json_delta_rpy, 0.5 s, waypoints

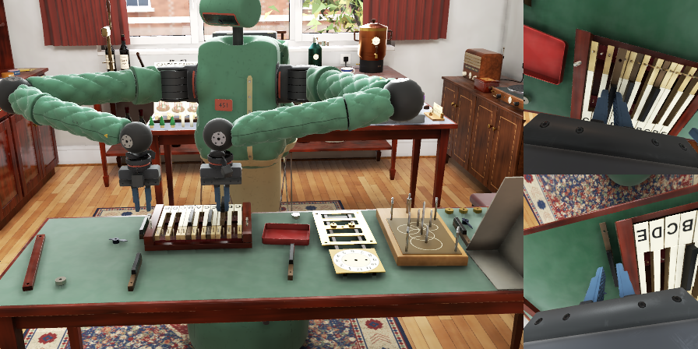R 621 -211 870, 0 0 -100, -15 99 0, 21. L 649 28 890, 0 0 -100, 14 -99 0, 11. Base. Camera 2026 288 1490, -93 -10 -34, -10 99 -1

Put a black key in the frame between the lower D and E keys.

{"right": {"position": {"x": -0.1, "y": 0.0, "z": -0.4}, "rotation": {"roll": 0.1, "pitch": 0.0, "yaw": -0.1}}, "left": {"position": {"x": -0.3, "y": 0.7, "z": -6.8}, "rotation": {"roll": 0.0, "pitch": -0.1, "yaw": -0.1}, "grip": 0.00}, "base": {"forward": 0.0, "left": -0.1, "turn_left": 0.0}}
